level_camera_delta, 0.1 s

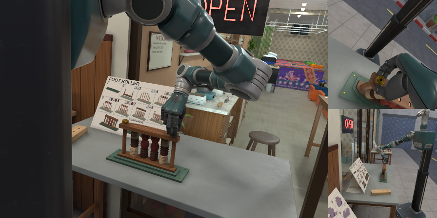R 73 328 846, 2 100 3, -46 3 -89, 20, tips 15 29 124, 24 64 126, 6 65 125, -10 41 65, -21 39 59. Base. Camera 504, 3 28 96, 100 -9 0

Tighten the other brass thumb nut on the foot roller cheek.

R500500501501503501484t501510498i499493498m500496499r500500498l501500497 B500500500
